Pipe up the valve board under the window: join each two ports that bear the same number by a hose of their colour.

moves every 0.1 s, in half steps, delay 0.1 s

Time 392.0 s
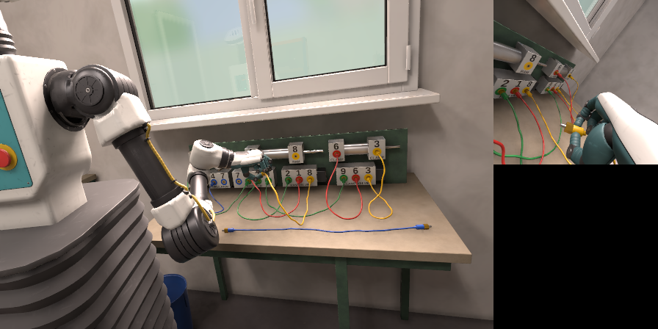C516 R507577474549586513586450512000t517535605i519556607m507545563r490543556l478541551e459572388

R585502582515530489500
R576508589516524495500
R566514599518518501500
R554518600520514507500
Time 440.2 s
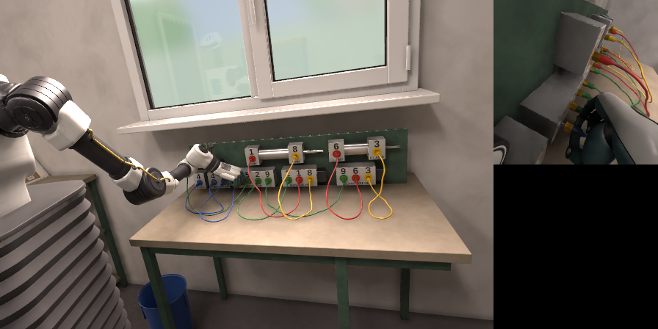C516 R474607534512594532597495478001t518535606i519556608m507545563r490543555l478542550e412563449

R497492512500510498500t505526483i507475478
R495490518502514500500
R497490520502516500500
R499488524502516498500i507475478
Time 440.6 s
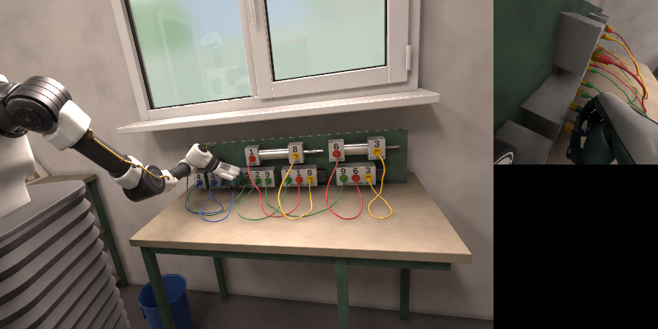C516 R474607535515594531596495472000t517535605i519557608m507545563r490543555l478542550e411562452

R499488524502514498500
R501488526504512498500t505525482i506475480
R501488528504510500500
R501488528502508500500
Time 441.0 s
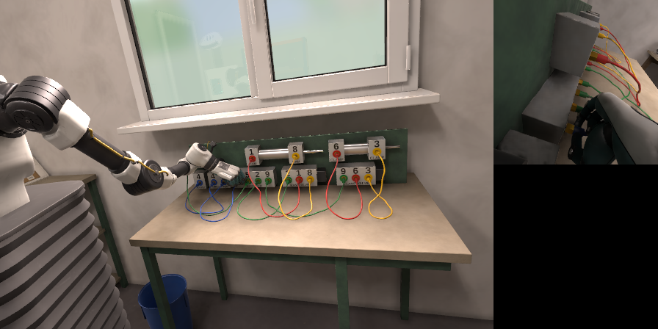C516 R474606536518594530592494462000t514536605i518557608m507545563r490543555l478542550e409559458

R499488528502504500500
R499488530502502498500
R499490528
hold
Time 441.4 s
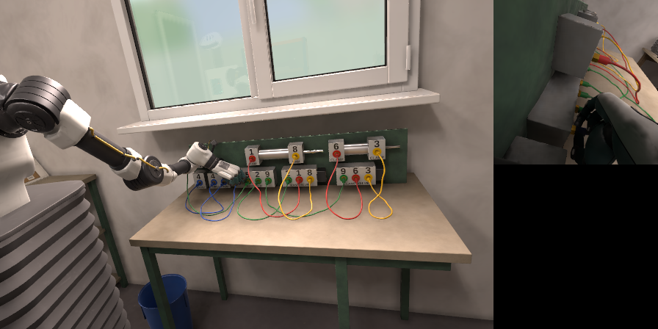C516 R475606538519594529591494459000t512537605i518558608m507545563r490543555l478542550e409557461

hold
R499486524504496500500
R499488520502490500500
R499488516502482500500
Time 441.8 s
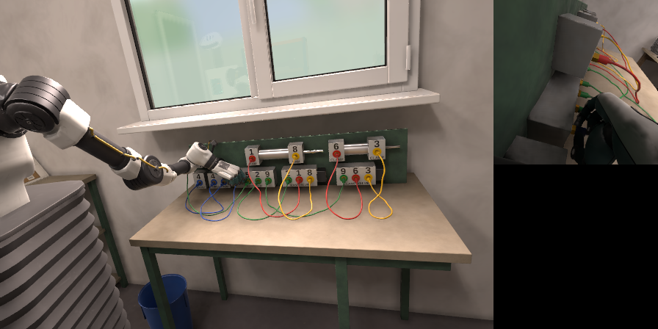C516 R474606538520594529591494458000t512537604i518558608m507545563r490543555l478542550e409556462

R500490510502478500500
R500490506502476502500
R500492504502476502500
R500492502502476502500
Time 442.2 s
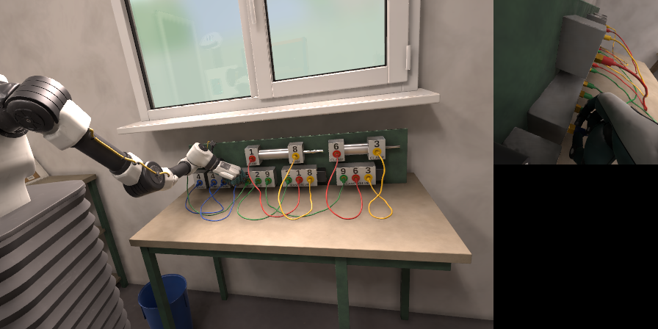C516 R474606537515594532596495471000t514537605i518558608m507545563r490543555l478542550e410560456

R498492502
R498492504500492500500
hold
hold
R498494498
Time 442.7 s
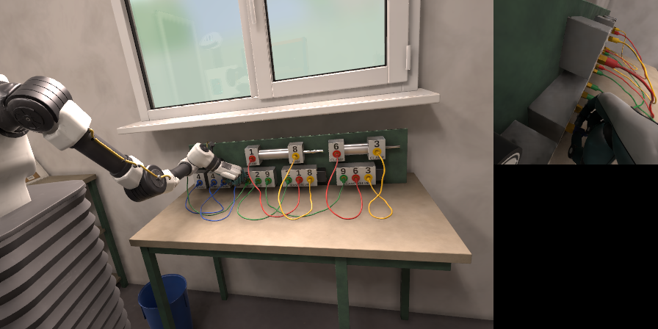C516 R474606537512594533598495479000t515537605i518558608m507545563r490543555l478542550e412562452

R498496494
R498496492
hold
R498494494
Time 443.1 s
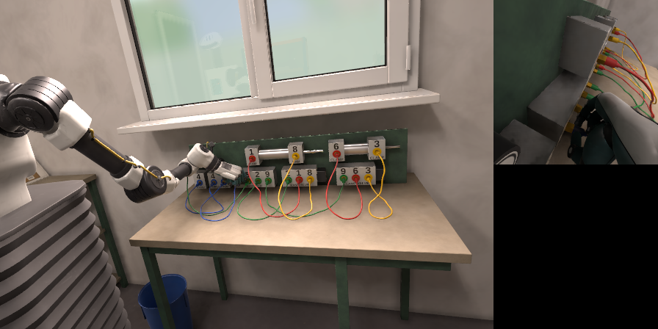C516 R474606537512594534598495479000t516537605i518558608m507545563r490543555l478542550e412562451

hold
hold
R498494498t504524482i506474478
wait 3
Rt502516490i504482488
Rt500503499i500496499
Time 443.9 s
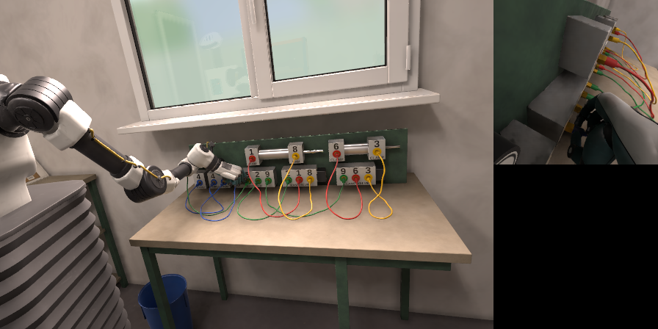C516 R474606537511594533598495479000t516536605i519558608m507545563r490543555l478542550e412562451

Rt500498500i500501500
Rt501496500i500504500
Rt501493499i500508499m500499502r500499502l500499501
Rt501490502i499510499m500499505l500499503
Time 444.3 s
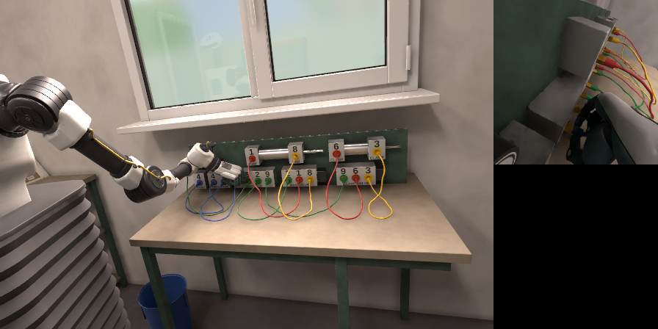C516 R474606537512594533598495479004t516534606i518560609m507545563r490543555l478542550e413562451

Rt501494501m500498507r500499505l501498506
Ri498507500m500499507
R500496494t500501499m499500506r500499506l500500502
R501488488t500501500i499505501r500499505l500500502
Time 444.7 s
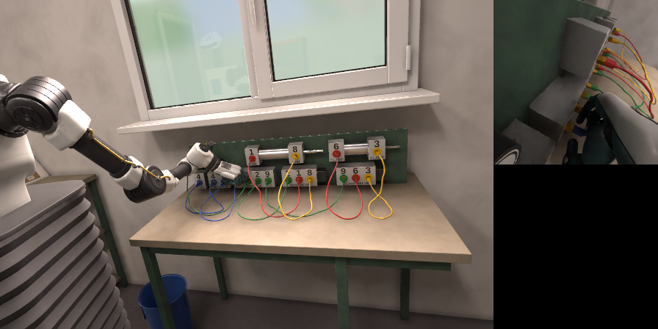C516 R474606537512593534598495480015t517525607i517567607m507543571r490541561l479539556e412562451

R499476480498502500500r500498503l501499502
R493464474m500500501r500500502l501499503
R486454461500500500500i500498500
R476446443502498502500i501496500
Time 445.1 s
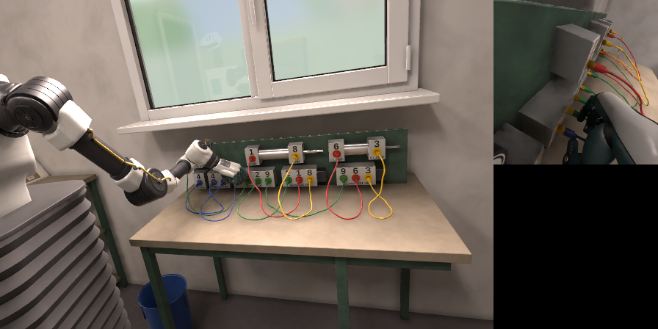C516 R474602533512594533598495479016t517526607i517571608m506543574r490540565l479538559e414564448

R469442425
R466440404504500502500i500498500
R467442388504500500500
R467446378
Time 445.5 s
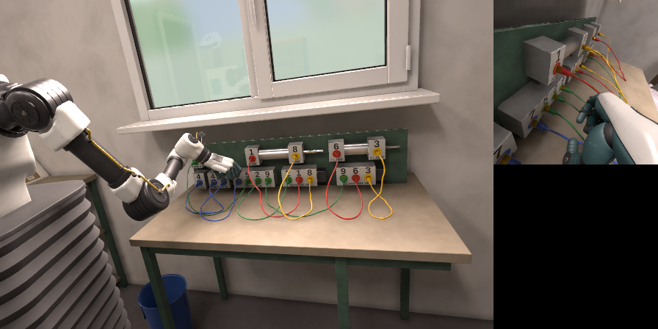C516 R468591518511593535598496479014t517526607i517568608m506543574r490541566l479539559e418568433

R465450376500502496500
R461454380498502496500
R461458390498500496500
R462466412498498498500
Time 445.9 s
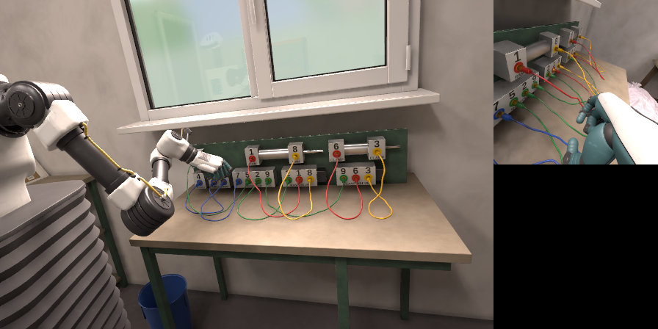C516 R462582494513593535598494479014t517526607i517568608m506543574r490541566l479539559e429565409

R471476441496498498500
R483486471
hold
hold
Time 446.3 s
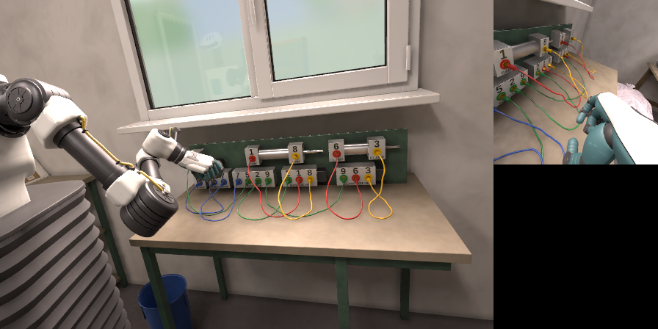C516 R457578483514593534598492480014t517526607i517568608m506543574r490541566l479539559e436559396

hold
hold
hold
R496498504
hold
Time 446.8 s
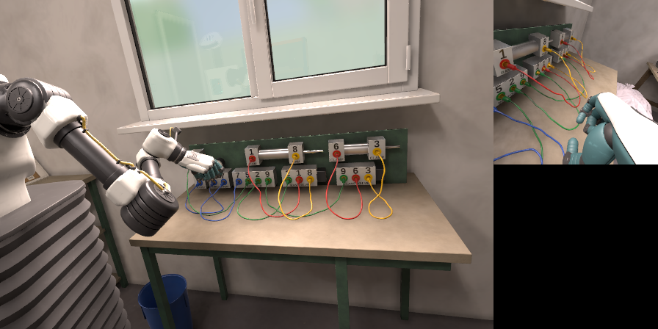C516 R457578484514593534598492480014t517526607i517568608m506543574r490541566l479539559e436558396

R496500504
hold
R498498502
hold
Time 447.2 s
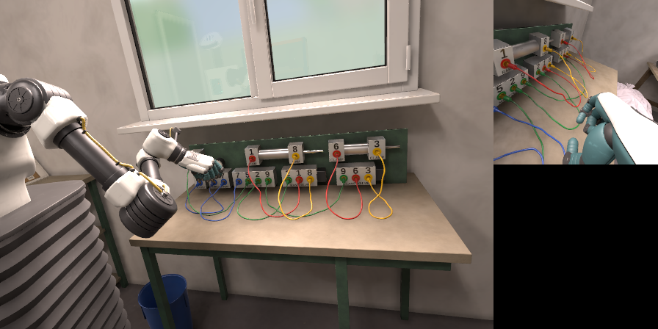C516 R457578484514593534598493480014t517526607i517568608m506543574r490541566l479539559e435560396

hold
hold
hold
hold
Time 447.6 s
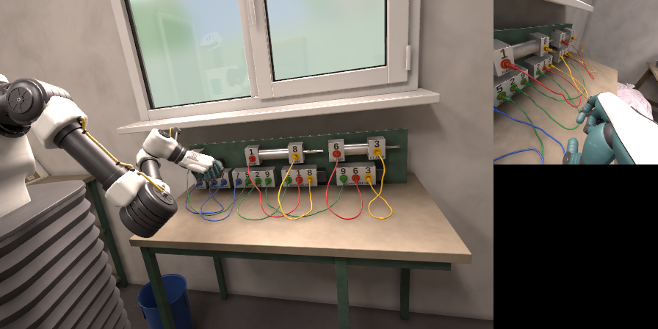C516 R457578484514593534598493480014t517526607i517568608m506543574r490541566l479539559e435559396

hold
hold
